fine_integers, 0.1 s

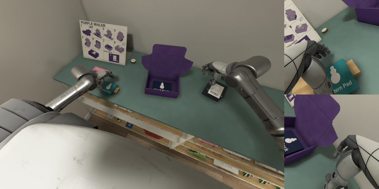R 663 -145 203, 7 5 -100, 78 61 9, 29, tips 15 19 123, 16 83 124, 7 47 80, -11 43 71. L 466 445 71, 0 -9 -100, -100 -1 0, 104, tips 7 21 127, 25 -123 128, 7 -124 129, -11 -124 125. Base. Head 24 57. Camera 118 29 699, 49 21 -84, 40 -92 0
66327,-14469,20321,13567,27840,1249,2937,1450,1920,12252,1631,8269,12375,714,4685,7979,-1064,4340,7126,46585,44540,7093,21820,-21670,972,10370,747,2124,12721,2531,-12311,12848,651,-12389,12872,-1094,-12404,12452,0,0,0,4109,10008

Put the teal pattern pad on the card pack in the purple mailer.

66337,-14459,20313,13570,27845,1275,2950,1494,1904,12258,1627,8279,12375,707,4612,7916,-1066,4339,7135,46681,44610,6384,21820,-21669,973,10370,747,1924,12721,2531,-11911,13048,651,-11989,13072,-1094,-12104,12652,3,-3,-3,4104,10008
